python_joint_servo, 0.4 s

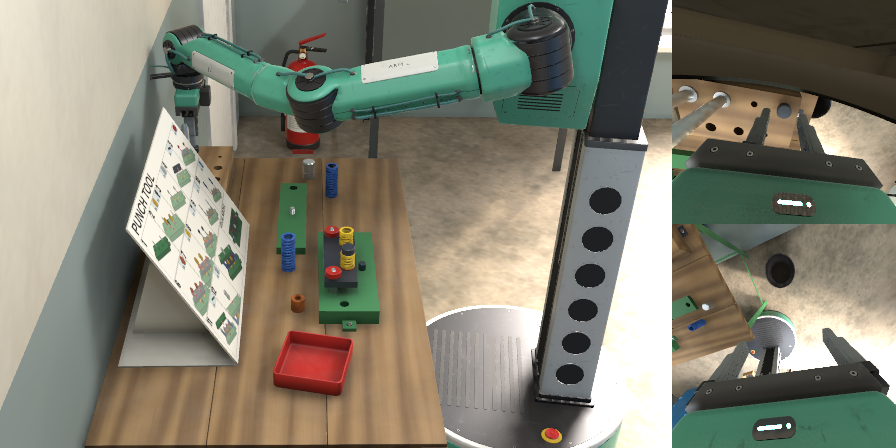R joints 113 55 -92 118 -71 98 -115, 478 -243 336, 0 0 -100, 0 -100 0, 110. L joints 75 7 -70 47 67 -92 46, 770 75 90, 0 0 -100, 17 -99 0, 41. Torso joints 652. Base. Camera 233 1751 962, 11 -84 -53, -99 -14 2
right.servo_j([1.966, 0.953, -1.605, 2.062, -1.233, 1.713, -2.012])
right.gripper.move(0.110)
left.servo_j([1.305, 0.126, -1.218, 0.819, 1.162, -1.610, 0.803])
left.gripper.move(0.041)
torso.move(0.652)
base.move(0.000, 0.000, 0.000)

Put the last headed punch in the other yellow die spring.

left.servo_j([1.293, 0.123, -1.219, 0.810, 1.156, -1.596, 0.798])
